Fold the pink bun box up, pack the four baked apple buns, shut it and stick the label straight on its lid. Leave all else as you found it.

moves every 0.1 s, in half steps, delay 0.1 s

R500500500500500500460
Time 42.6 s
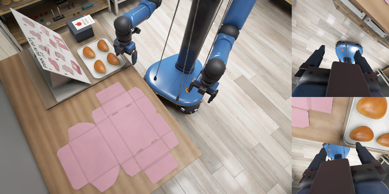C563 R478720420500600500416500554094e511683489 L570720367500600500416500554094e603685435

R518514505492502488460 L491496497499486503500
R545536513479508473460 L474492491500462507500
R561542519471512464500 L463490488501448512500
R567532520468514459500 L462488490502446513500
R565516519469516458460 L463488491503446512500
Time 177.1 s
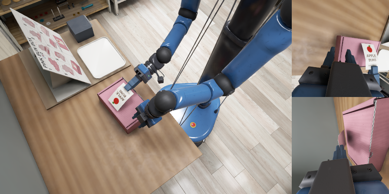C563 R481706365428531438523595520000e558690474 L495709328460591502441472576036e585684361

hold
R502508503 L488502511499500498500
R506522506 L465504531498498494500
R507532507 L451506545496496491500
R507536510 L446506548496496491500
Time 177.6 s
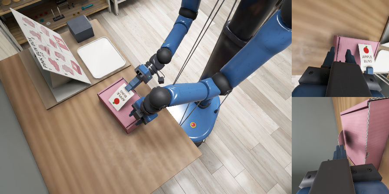C563 R482710366428531438523595520000e559690475 L490710332462593501440475576036e582683362

R508536509502500499500 L446506548498498489500
R510536508504500495500 L446506546498498489500
R509528506504500495500 L444510549493498486500
L440518555488500479500
L442530553487502477500
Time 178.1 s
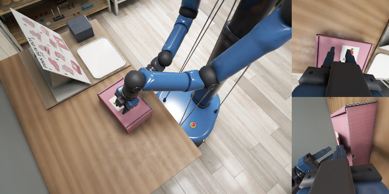C563 R484718368428534439526594522000e559690476 L475713346475597495436487575036e568676365

R498500501 L452540544489500481500
L470540527494500487500
L489532509
L502520499
hold
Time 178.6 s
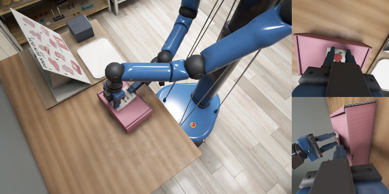C563 R484718369428534439526594522000e559690476 L466721354487599489435501576036e553665370

L503508498
hold
hold
R500500500502500499510
R500500500502500499509
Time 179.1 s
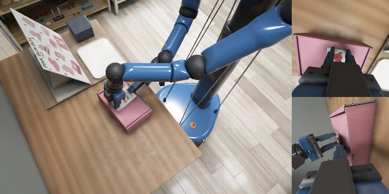C563 R484718369428534439526594522000e559690476 L466722354487598489435500576036e553666370

R500500500500500500500
hold
hold
hold
R500496507
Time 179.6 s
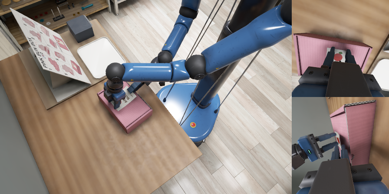C563 R484718369428534439526594522009e559690476 L466722354487598489435500576036e553666370

R502492525
R503490541
R505490543
R492490549502500496500 L508500504
R471490558509500489500 L521488513
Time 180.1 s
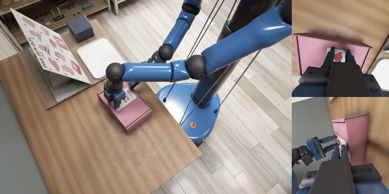C563 R485716377429535439527594523009e563689483 L466722354487598489435500576036e553666370

R459488564515500483500 L531480525
R458482567517500482500 L542488534
R461472567515500483540 L539504534
R466462564515500483540 L522522519
R468456560516500484540 L509526506
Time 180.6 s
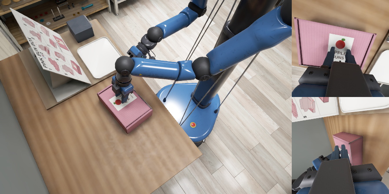C563 R475712394435551444539586533009e571688482 L474720361486598489435500576036e561673373

R469452557514500486540 L500514500
R469446554513500484540 L504502502
R470444552513500484538 L515488512
R477452542509500489500 L524482522
R490476521 L534490530
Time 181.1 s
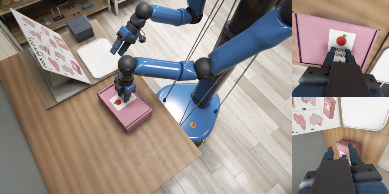C563 R467698410444567451551574544049e565690472 L477721363487598489435500576036e564675374

R499494506503502498500 L533504528
R503498501 L521520517
L508522504
L499514498
hold
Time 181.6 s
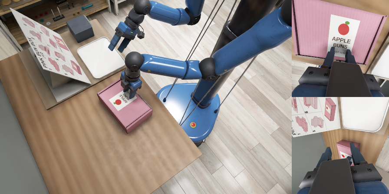C563 R466694413445570453553572545060e562690470 L483722368486598489435500576036e570678376

hold
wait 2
R495502496
R493502497
hold
hold
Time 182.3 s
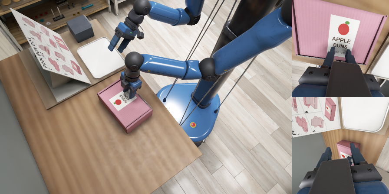C563 R466695412445570453553572545060e562690469 L483722368487598489435500576036e569678376

L509464492494500506500
L523422480487500513524
L547422459487500516500
L573446439488500515500
L585464426490500514500
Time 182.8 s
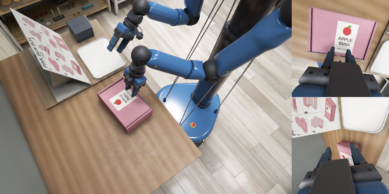C563 R465695412446570454553572545060e562690469 L488711364479596482435500576036e576682376

L587476422489500512500
L586484420489500509500
L585486422489500509500
L585488422489498509500
R500500500 L579492428489498509500
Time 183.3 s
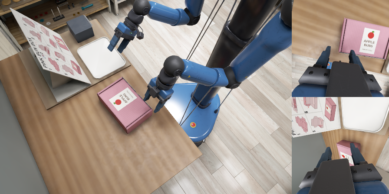C563 R465695412445570453553572545060e562690469 L512704343468591474436499577060e599689373

L549496455
L518498483
hold
L498500501500500500500
hold
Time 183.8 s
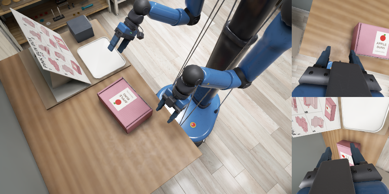C563 R465695412445570454553572545060e562690469 L523703333464588470435500576060e609690375

hold
hold
hold
hold
hold
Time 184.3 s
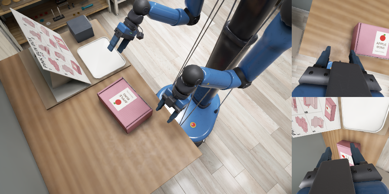C563 R465695412445570454553572545060e562690469 L523703333464588470435500576060e609690375

hold
hold
L500500500
hold
hold
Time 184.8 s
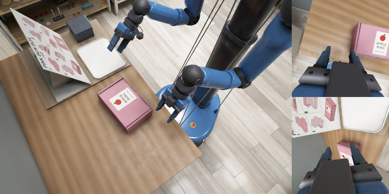C563 R465695412445570454553572545060e562690469 L523703333464588470435500576060e609690375

hold
hold
hold
hold
hold
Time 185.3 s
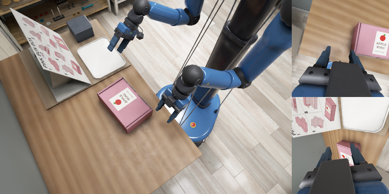C563 R465695412445570454553572545060e562690469 L523703333464588470435500576060e609690375

done
